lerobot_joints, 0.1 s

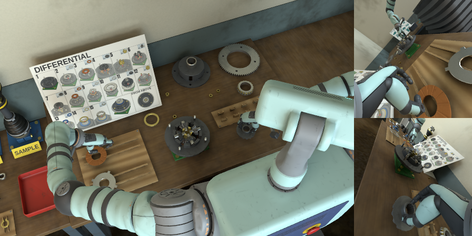R joints 56 69 -89 128 35 -44 65, 350 -161 55, 0 -1 -100, 69 72 0, 17, tips 13 18 104, 12 58 105, 6 37 54. L joints 44 58 -51 56 147 -88 -76, 475 364 41, 0 -9 -100, 0 100 -9, 18, tips 14 -18 91, 14 -61 92, 5 -36 62. Torso joints 301. Base. Camera -156 301 1180, 49 -18 -85, -37 -93 -1
{"right_j1.pos": 55.6, "right_j2.pos": 68.9, "right_j3.pos": -89.1, "right_j4.pos": 127.9, "right_j5.pos": 35.2, "right_j6.pos": -43.9, "right_j7.pos": 65.4, "right_grip.pos": 21, "right_thumb_x.pos": 13.0, "right_thumb_y.pos": 18.1, "right_thumb_z.pos": 104.4, "right_index_x.pos": 12.1, "right_index_y.pos": 57.7, "right_index_z.pos": 105.3, "right_middle_x.pos": 5.8, "right_middle_y.pos": 37.2, "right_middle_z.pos": 53.6, "left_j1.pos": 43.8, "left_j2.pos": 58.2, "left_j3.pos": -50.6, "left_j4.pos": 56.0, "left_j5.pos": 147.0, "left_j6.pos": -88.4, "left_j7.pos": -75.6, "left_grip.pos": 22, "left_thumb_x.pos": 13.6, "left_thumb_y.pos": -17.8, "left_thumb_z.pos": 90.8, "left_index_x.pos": 13.9, "left_index_y.pos": -60.5, "left_index_z.pos": 91.7, "left_middle_x.pos": 5.5, "left_middle_y.pos": -36.2, "left_middle_z.pos": 61.9, "t1.pos": 301.3, "forward.pos": 0.0, "left.pos": 0.0, "turn_left.pos": 0.0}

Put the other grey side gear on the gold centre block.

{"right_j1.pos": 63.6, "right_j2.pos": 64.6, "right_j3.pos": -90.1, "right_j4.pos": 129.4, "right_j5.pos": 42.0, "right_j6.pos": -48.9, "right_j7.pos": 67.6, "right_grip.pos": 3, "right_thumb_x.pos": 13.9, "right_thumb_y.pos": 34.5, "right_thumb_z.pos": 100.4, "right_index_x.pos": 14.6, "right_index_y.pos": 41.1, "right_index_z.pos": 100.6, "right_middle_x.pos": 5.7, "right_middle_y.pos": 37.1, "right_middle_z.pos": 54.1, "left_j1.pos": 43.7, "left_j2.pos": 58.2, "left_j3.pos": -50.6, "left_j4.pos": 56.0, "left_j5.pos": 147.1, "left_j6.pos": -88.4, "left_j7.pos": -75.6, "left_grip.pos": 23, "left_thumb_x.pos": 13.5, "left_thumb_y.pos": -17.5, "left_thumb_z.pos": 90.8, "left_index_x.pos": 13.8, "left_index_y.pos": -60.6, "left_index_z.pos": 91.7, "left_middle_x.pos": 5.5, "left_middle_y.pos": -36.2, "left_middle_z.pos": 61.5, "t1.pos": 301.3, "forward.pos": 0.0, "left.pos": 0.2, "turn_left.pos": 0.0}
